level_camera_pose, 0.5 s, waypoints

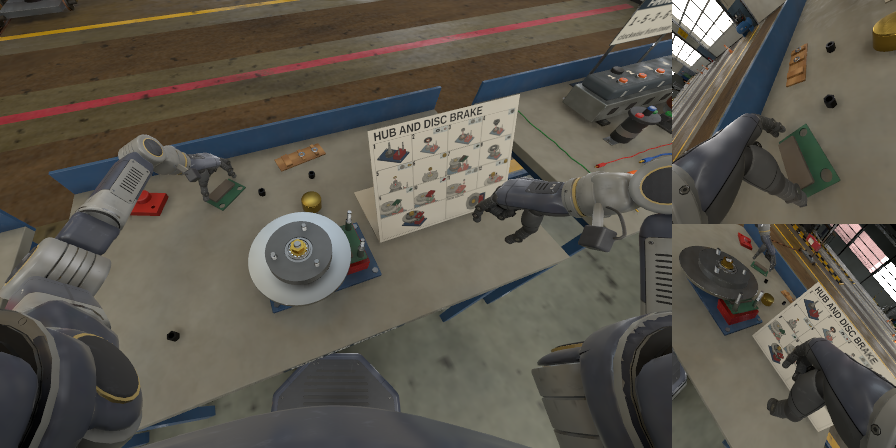R 312 444 276, 1 100 0, -70 0 71, 34, tips 15 13 125, 15 81 126, 6 43 74, -10 41 66, -22 39 60. L -357 619 537, 0 100 0, -50 0 -87, 96, tips 15 9 124, 23 -102 125, 6 -102 126, -10 -40 66, -21 -39 60. Base. Head 0 57. Camera 654, 0 84 54, 100 0 0
R578611319501600500430500571034t500500500i500500500m500500500r500500500l500500500 L411655384500600500450500413096t500500500i500500500m500500500r500500500l500500500 B500500500 E500500

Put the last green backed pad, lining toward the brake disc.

Rt500499500i500501500l501500500 L411659384i500500501r499500500
